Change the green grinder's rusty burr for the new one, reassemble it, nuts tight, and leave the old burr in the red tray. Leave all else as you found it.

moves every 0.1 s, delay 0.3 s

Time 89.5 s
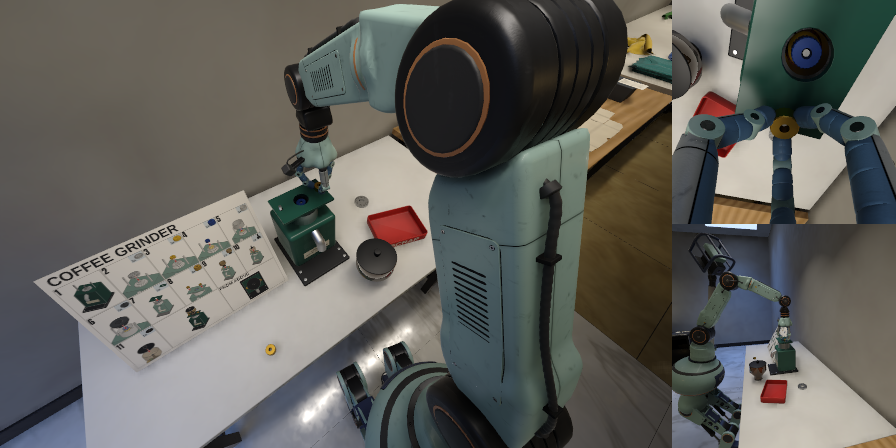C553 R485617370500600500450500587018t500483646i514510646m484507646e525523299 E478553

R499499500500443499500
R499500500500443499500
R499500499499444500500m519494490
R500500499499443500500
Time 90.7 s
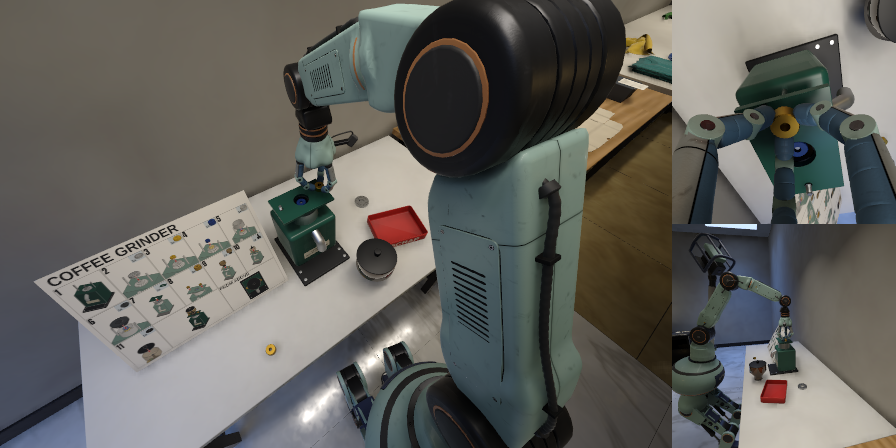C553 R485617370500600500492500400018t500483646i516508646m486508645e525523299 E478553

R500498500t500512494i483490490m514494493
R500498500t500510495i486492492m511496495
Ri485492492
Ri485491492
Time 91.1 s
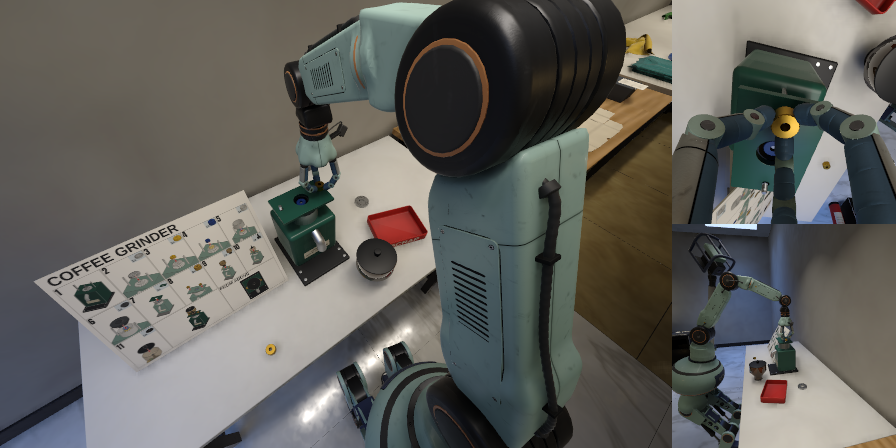C553 R485616370500600500531500405018t500483646i516508646m486508645e525523299 E478553

hold
hold
R500489500500504500500
R500478498501508500500
R498473485501513500500
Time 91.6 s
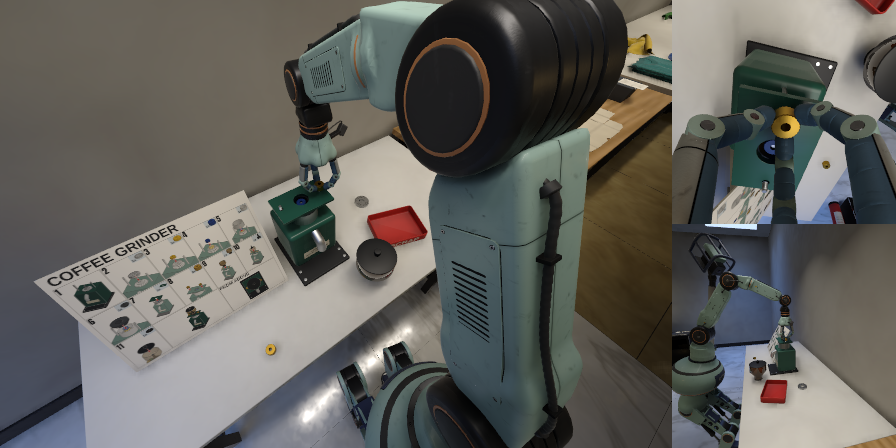C553 R485615370500600500531500405019t500483646i516509646m486509645e525523299 E478553

R495475470500518500500i483491491m512494494
R492486457500521500500t500512494i482489489m514493493
R491499450500521500500t500513493i480488488m516492491
R491508447499521500500t500514493i479488487m517492491
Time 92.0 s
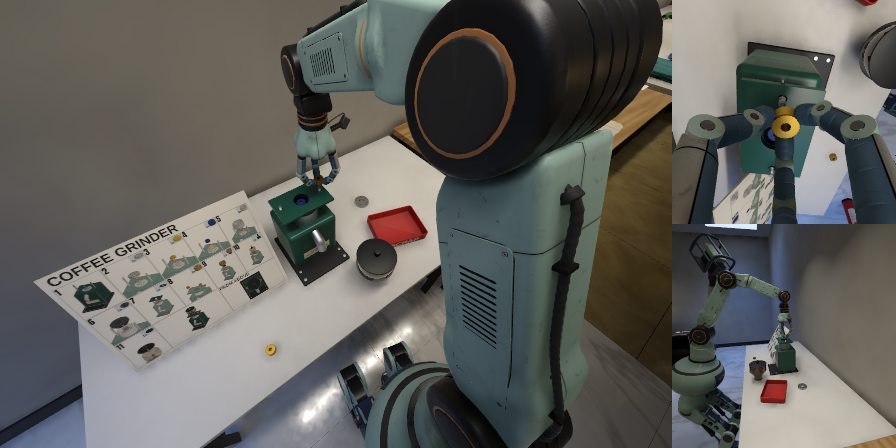C553 R485608368500600501520501402019t500483646i516509646m486509645e526520295 E478553

R491512447499522500500
R491518449499522501500
R491523452500521501500
R492530454500522500500
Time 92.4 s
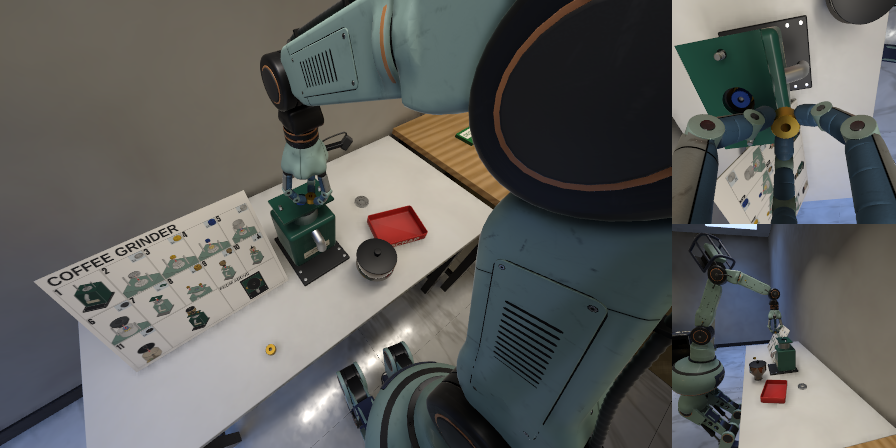C553 R481606347500600501488501401018t500484645i516509646m486508645e531514282 E478553

R492534458499522500500
R493538463499522501500
R494542467499522501500
R495546470499522501500
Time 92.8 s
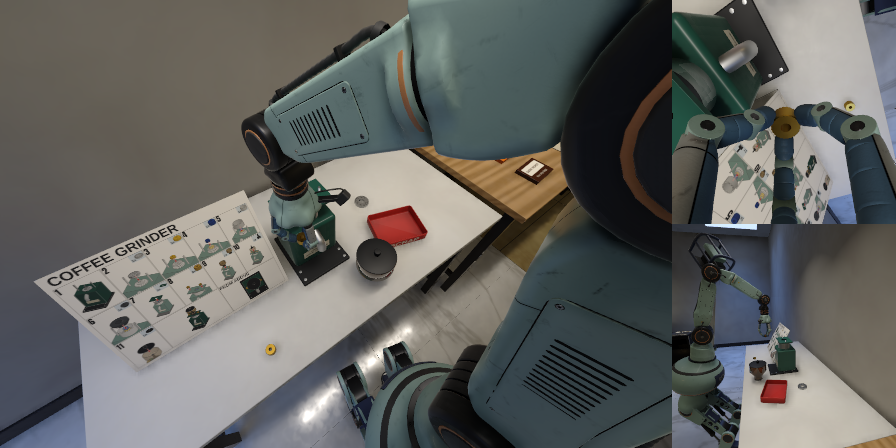C553 R478616326500600501457501410018t500484645i516509646m486508645e535511275 E478553

R495547474500521500500
R495549475500521500500
R495550475500522501500
R496550476499522501500
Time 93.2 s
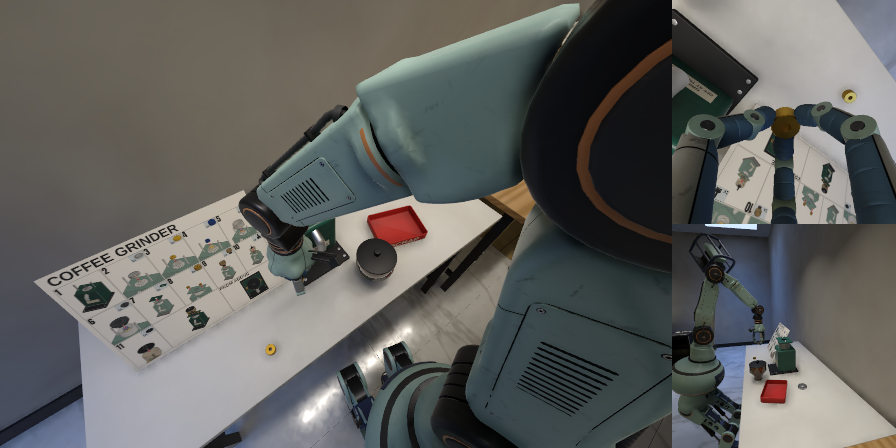C553 R475634311500600500430500429018t500484645i516509646m486508645e530513277 E478553

R496548478499521501500
R497545482500519501500
R498539488500517500500
R499528494500511500500
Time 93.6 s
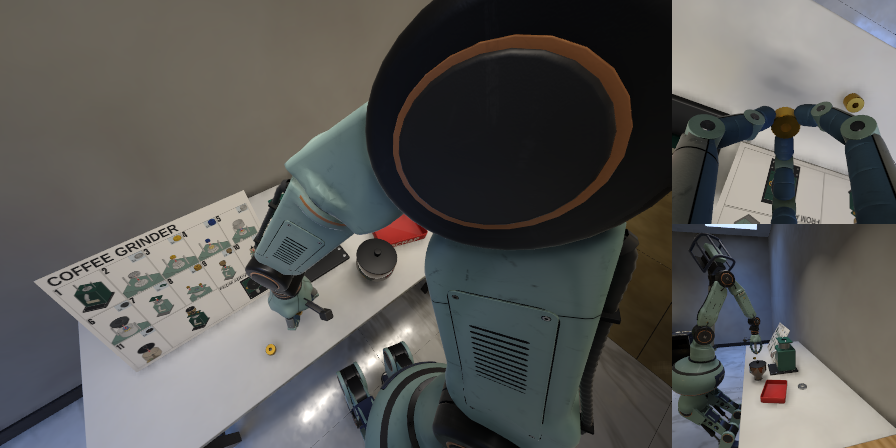C553 R473656300500600500411500455018t500484645i516509646m486508645e515519284 E478553

R500516498
R501507499500501501500
Rt501509496i484490491m511496495
Rt501510495m512496494
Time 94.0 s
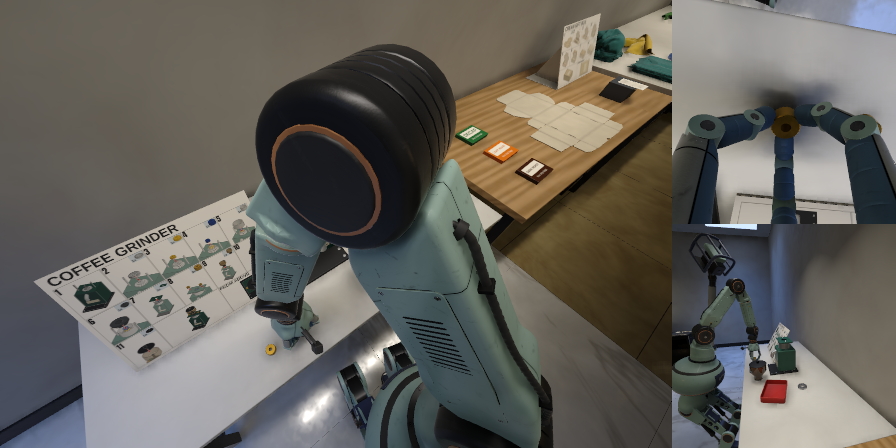C553 R473673294501600500403501477018t500484645i516509646m486508645e501528289 E478553

Rt501511495i482489490m515494493
Rt501509495i486491492m512495494
R500501501500499499500t500503499i495497498m504498499
R500501501500498499500t500499500i501501500m499501500
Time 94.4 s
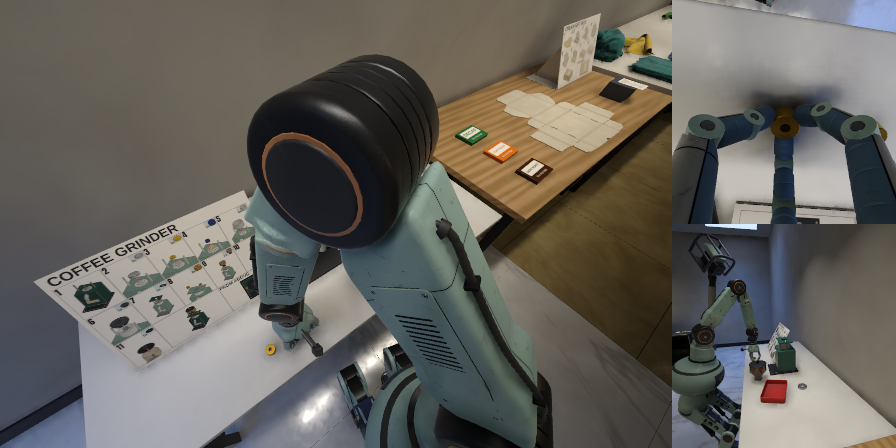C553 R473675294500600500402500478018t500483646i516509646m485508646e500529289 E478553

Rt500497500i503502500m497502500
R500499500t500495500i504502500m496503500
R500489500500501500500t500482500i515509500m484510500
R500476501500503500500t500471500i525514500m475515500
R501461500500508500500t500464500i531518500m468518500
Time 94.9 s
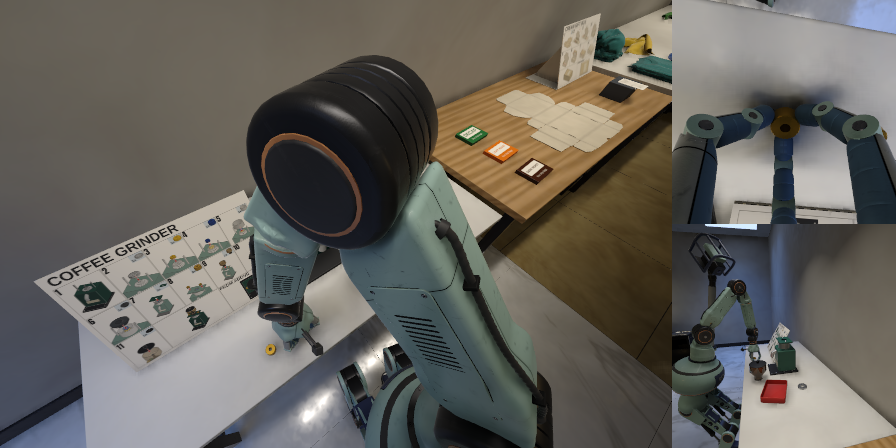C553 R473675294500600500403500476022t500481646i517510646m484509646e500530290 E478553

R501451500500512500500t500462500i534519500m466519500
R500445500500515500500t500465501i533519500m467519500
R499444501500515500500
R500445504500515500500t500489500
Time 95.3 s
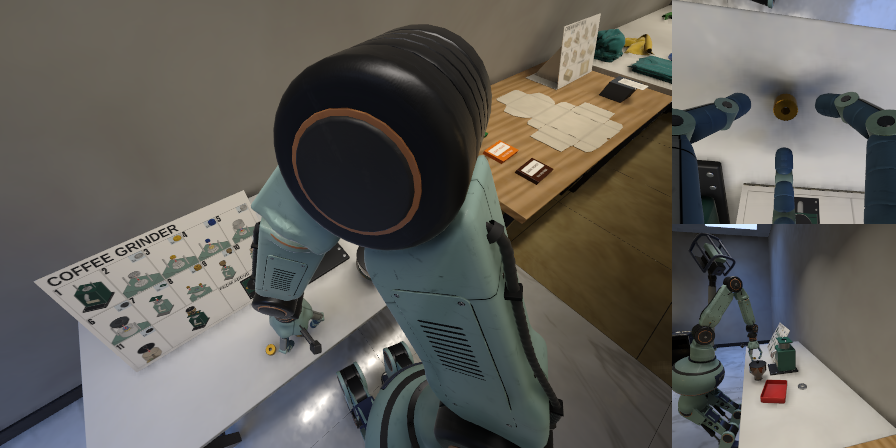C553 R473665294500600500402500482073t500454646i538522647m462522647e507523285 E478553

R500446508500516500500t500496499
R499446516500516499500
R499451524499515499500
R499457533500515500500
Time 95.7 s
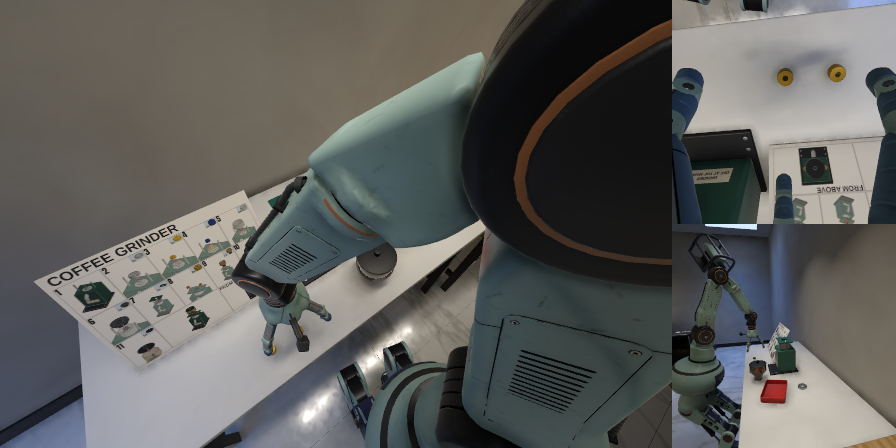C553 R473641295499600500400499504142t500420647i571541647m430540647e527513276 E478553

R499464541500516500500
R499474548500516499500
R498481554500516499500
R498490555501515499500
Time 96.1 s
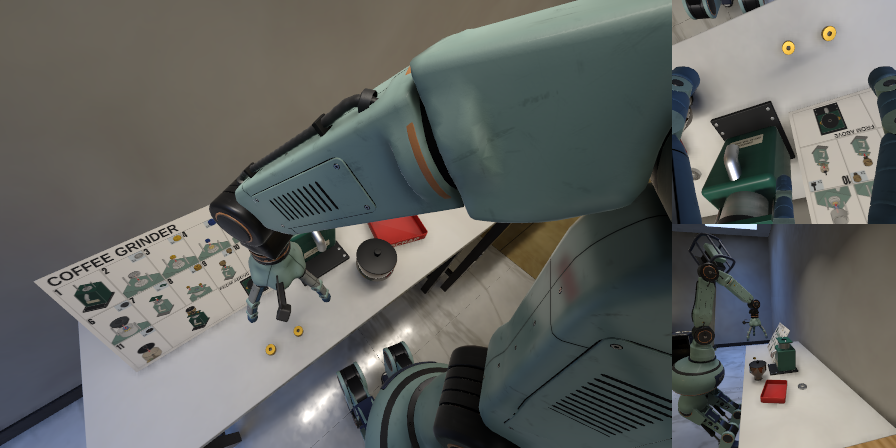C553 R472620304499600500404499527142t500418646i571541647m429541646e538510271 E478553

R498496555501515500500
R498499555501515500500
R499500556501515500500
R498501557501515500500
